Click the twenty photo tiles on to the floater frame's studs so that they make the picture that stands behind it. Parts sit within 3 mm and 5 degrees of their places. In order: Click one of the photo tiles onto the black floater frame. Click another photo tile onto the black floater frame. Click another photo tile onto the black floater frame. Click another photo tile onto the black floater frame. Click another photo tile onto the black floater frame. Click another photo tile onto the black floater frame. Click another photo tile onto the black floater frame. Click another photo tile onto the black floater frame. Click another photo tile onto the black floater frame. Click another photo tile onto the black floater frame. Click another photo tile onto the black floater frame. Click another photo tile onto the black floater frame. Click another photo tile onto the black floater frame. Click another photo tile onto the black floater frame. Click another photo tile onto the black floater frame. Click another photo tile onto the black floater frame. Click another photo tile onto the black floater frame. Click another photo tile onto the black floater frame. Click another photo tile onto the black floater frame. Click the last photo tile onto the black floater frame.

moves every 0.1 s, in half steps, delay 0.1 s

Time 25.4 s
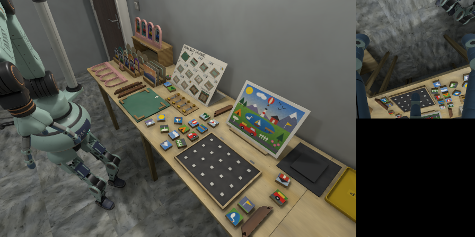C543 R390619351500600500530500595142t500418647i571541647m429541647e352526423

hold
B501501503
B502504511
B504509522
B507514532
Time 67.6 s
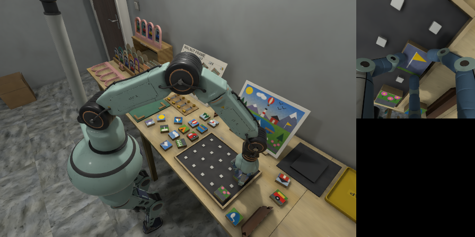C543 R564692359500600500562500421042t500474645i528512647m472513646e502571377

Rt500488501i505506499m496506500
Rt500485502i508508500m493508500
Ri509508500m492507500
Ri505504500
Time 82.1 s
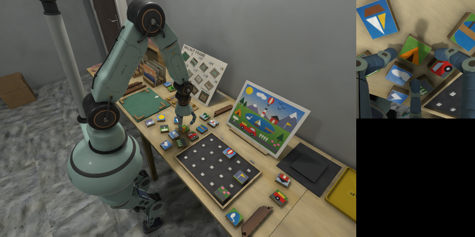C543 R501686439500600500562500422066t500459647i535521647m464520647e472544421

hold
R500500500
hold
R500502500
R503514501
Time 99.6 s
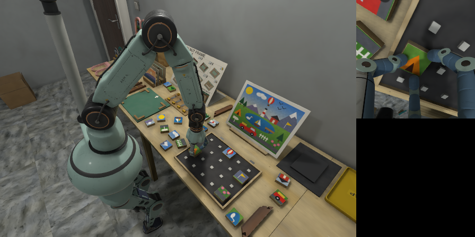C543 R515692398500600500560500420041t500477644i528513646m472513646e484548400

Rt500484502i508507500m493507500
hold
Rt500494501i507504501
hold
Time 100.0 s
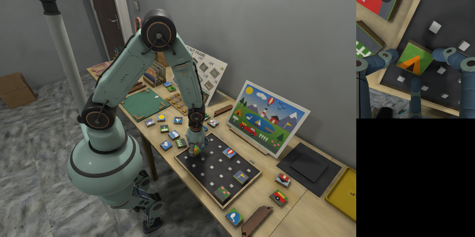C543 R514691398500600500560500420062t500461646i534519646m467519646e484547400

hold
R500498500
R501496502
R500490500
R502478499
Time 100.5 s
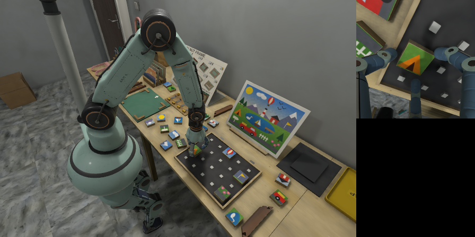C543 R515690399500600500560500420065t500459647i535520647m465520646e484547400

R493472508500502500500
R472476537500508500500
R451480566500514500500
R435482591500520500500
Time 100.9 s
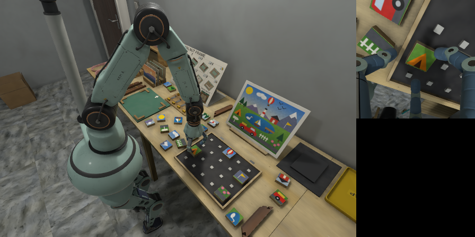C543 R511685404500600500557500418065t500459647i535520647m465520646e479543401

R425486601503524501500
R421492603503524501500
R420496606501524502500
R421498607501524502500
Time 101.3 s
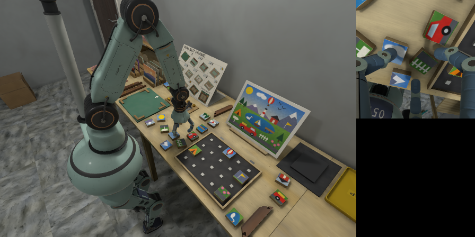C543 R495683425500600499542499409065t500459647i535520647m465520646e469539412

R420500610503526501500
R419506608503526501500
R421510603501524502500
R431514591501522502500
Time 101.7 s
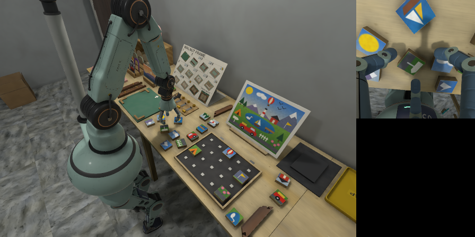C543 R478683448501600499524499403065t500459647i535520647m465520646e460539425

R440516579503518501500
R457514559503514501500
R471512538501510502500
R483508523
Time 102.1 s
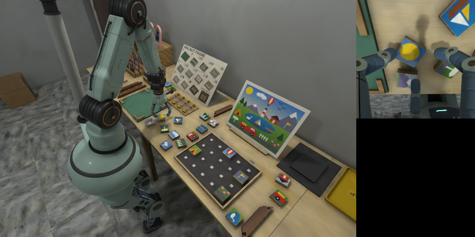C543 R467686463501600499512499401065t500459647i535520647m465520646e455542436

R492504511503502501500
hold
hold
R502514495
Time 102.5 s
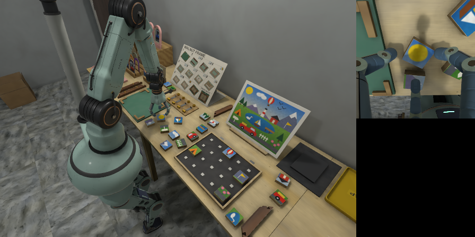C543 R466687466500600500510500401065t500459647i535520647m465520646e454543438

R503528489
R503532494499500503500
R501528497
R500518500500500500500
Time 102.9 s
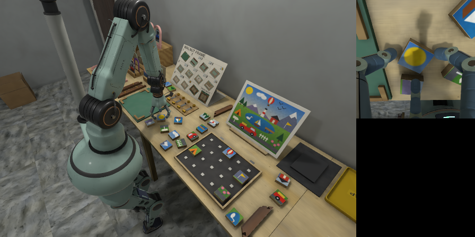C543 R466692464499600500510500401065t500459647i535520647m465520646e457546441

R500510500
R500504500
R500502500
hold
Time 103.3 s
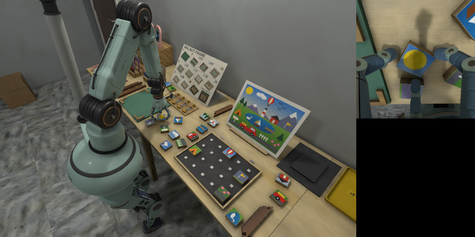C543 R466694464499600500510500401065t500459647i535520647m465520646e458548443

Rt500506500i494497500m505497501
Rt500512500i489494500m510494501
Rt500512500i489494500m510494500
Rt500502499i497498499m503498499
Rt500506498i492496497m508496497
